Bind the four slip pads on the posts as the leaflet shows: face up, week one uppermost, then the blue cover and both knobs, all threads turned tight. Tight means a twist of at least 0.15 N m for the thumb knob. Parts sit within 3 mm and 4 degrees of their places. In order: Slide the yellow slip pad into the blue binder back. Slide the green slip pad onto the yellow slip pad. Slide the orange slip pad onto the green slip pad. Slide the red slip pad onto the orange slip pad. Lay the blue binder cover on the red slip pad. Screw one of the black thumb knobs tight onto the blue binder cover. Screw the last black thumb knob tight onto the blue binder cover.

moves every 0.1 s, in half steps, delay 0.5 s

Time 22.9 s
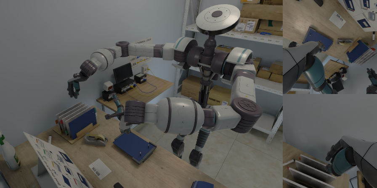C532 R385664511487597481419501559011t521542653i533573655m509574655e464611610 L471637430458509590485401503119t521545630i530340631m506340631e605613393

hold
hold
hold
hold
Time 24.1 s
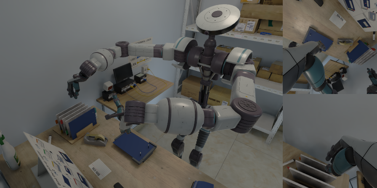C532 R385664511487598482419500559011t521542653i533573655m509574655e464611609 L471638430458509590485401503119t521545630i530340631m506340631e605612393

R506544503e501506501
R504526501
hold
hold
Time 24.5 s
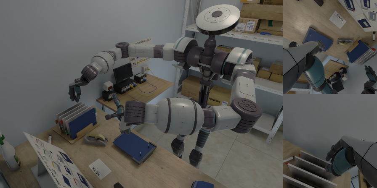C532 R386675511487597482419500559011t521542653i533573655m509574655e464615610 L471638430458509590485401503119t521545630i530340631m506340631e605612393

hold
R500514503
R504528504
R506528503
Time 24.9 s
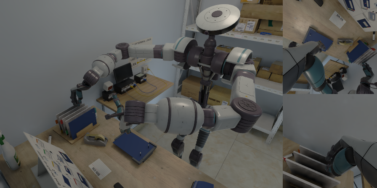C532 R387681511486597482419500559011t521542653i533573655m509574655e465616610 L471637430458509590485401503119t521545630i530340631m506340631e605612394

R507520499
R506514497
R506514497
R503518497
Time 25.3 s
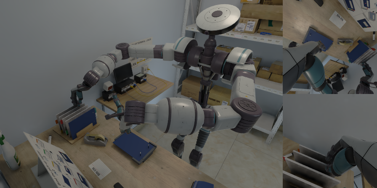C532 R388684512487597482419500559011t521542653i533573655m509574655e465616610 L471638430458509590485401503119t521545630i530340631m506340631e605612394

R501524499t500503500i500498500m500499500
Rt500506500i500495500m500496500
Ri500495500
Rt500505500i500499500m499496501
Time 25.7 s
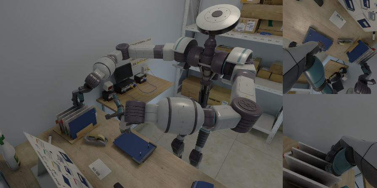C532 R389686512486597482419499559011t521542653i533573655m509574654e465617610 L472637430458509590485401503119t521545630i530340631m506340631e605612394

Rt500501499i500498499m499500500
Rt501511496i499492497m499497498
Rt503522491i498487495m499493495
Rt504530488i497484494m499488494
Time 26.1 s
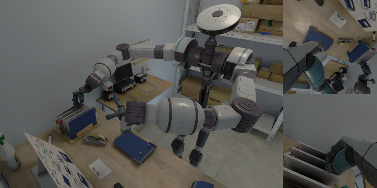C532 R389688512486597483419498559004t521547654i534571655m510571654e465618610 L472638430458509590485401503119t521545630i530340631m506340631e605613394

Rt504528488m499488494
hold
Ri496484493
hold
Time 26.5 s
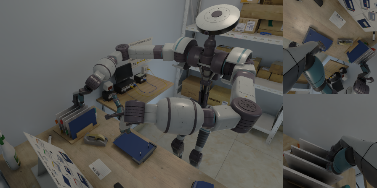C532 R389689512486597482419499559001t521549653i534570655m509570654e465618610 L472637430458509590485401503119t521545630i530340631m506340631e605612393

hold
hold
hold
hold
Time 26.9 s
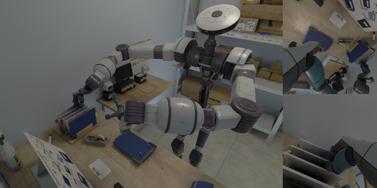C532 R389689511486597482419499559000t521549653i534569655m509570654e465618610 L471637430458509590485401503119t521545630i530340631m506340631e605612393

hold
R494478503 Lt500496503i500504504m500503504
R490452507 Lt500494504i500506505m500505505
R493420507e502472513 Li500506505m500505505
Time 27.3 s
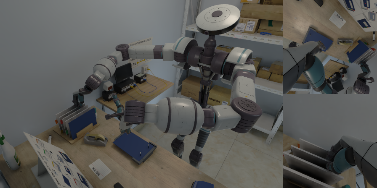C532 R389689511486597482419499559000t521549653i534569655m509570654e465618610 L471637430458509590485401503119t521545630i530340631m506340631e605612393

R499402504e501468510 Lt500496504i500505505m500506505
R499390501e501470507 Lt500497505i500504504m500505504
R500388497499498499500e500472503 Lt500497505
R504392493499494499500e500472503 Lt500498501i500502501
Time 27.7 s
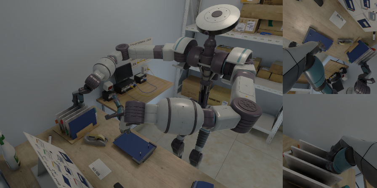C532 R388682512486597482419500559000t521549653i534569655m508570654e465617611 L471637430458509590485401503119t521540633i530345635m506343635e605612393

R511398486499486499500e500474506 Lt500495502i500505502m500503501
R524418470497468500500 Lt500499500i500500501m500500501
R538448456494450500500 Lt500499501i500501501m500501500
R542468449493440499500 Lt500496503i500504502m500502501
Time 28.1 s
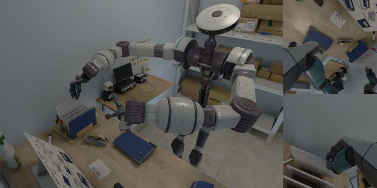C532 R387661513487597481419500558000t521549653i534569655m508570654e465610612 L472637430458509590485401503119t521537638i530349639m506349640e605612394

R543478447493440499500 Lt500503499i500499499m500499500
R543484447492440500500 Lt500503499
R543484444490440499500
R543480444490440499500e506494511
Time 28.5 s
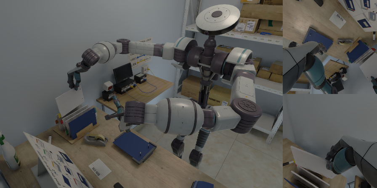C532 R393645506492597477408501539000t521549653i534569655m508570654e466606615 L471638430458509590485401503119t522534639i530351640m506350641e605613393

R545480443491438497500e503494506
R545480443491438497500e497498494
R543486442491440497500e493504485
R542484440490440499500e491504477
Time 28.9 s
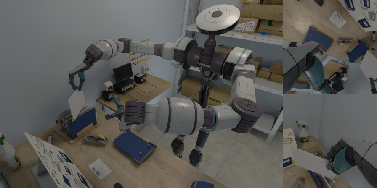C532 R404640493505596472401503490000t521549653i534569655m508570654e467607619 L471638430458509590485401503119t521535640i530350639m506349641e605613393

R543480442490440496500
R545482443491440497500
R543486442491440497500
R543482439491440497500i496483493m499487493
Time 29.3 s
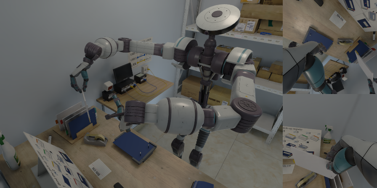C532 R414636481518595473415502447000t521549653i534569655m508570654e467606617 L472638430458509590485401503119t521535639i530350639m506349641e605613393

R543482439493440496500t503526488
R545484440493440496500e481506420
R546484439493440496500
R546482439493440499500
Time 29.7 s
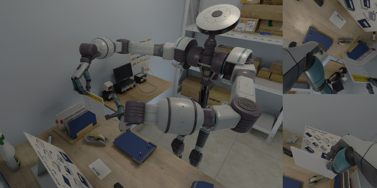C532 R423632471528593479441499419000t521549653i534569655m508570654e464607608 L471638430458509590485401503119t521535639i530350639m506349641e605612394

R546480439493440499500 L499498504
R546482439494440497500 L492502520
R546486442496442496500e499496381 L483506537
R538488453497452497500 L479506544499500499500
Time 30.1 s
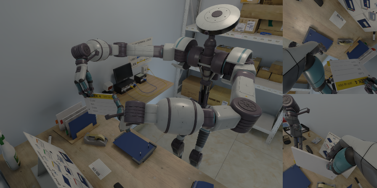C532 R433628459537592489482496402000t520549652i532569655m508569653e460609591 L471638430458509590485401503119t521535639i530350639m506349641e605612393

R525490466499466499500 L481504540
R515492481499482499500 L488500527
hold
hold
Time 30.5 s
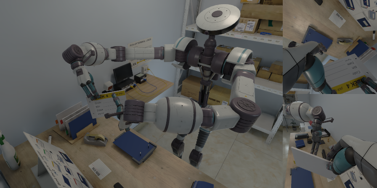C532 R443624447540592501525491404000t520549652i532569655m508569653e459609568 L470638434458509590485401503119t521535639i530350639m506349641e603613394

hold
L500500500
hold
hold
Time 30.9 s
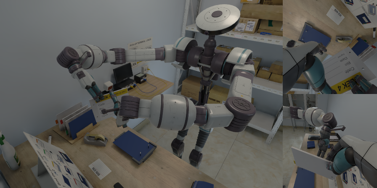C532 R447623443539592507540489409000t520549652i532569655m508569653e459609557 L467639440459510590484401504119t521535639i530350639m506349641e600613396

R500500500 L500500500
hold
R500500500
hold
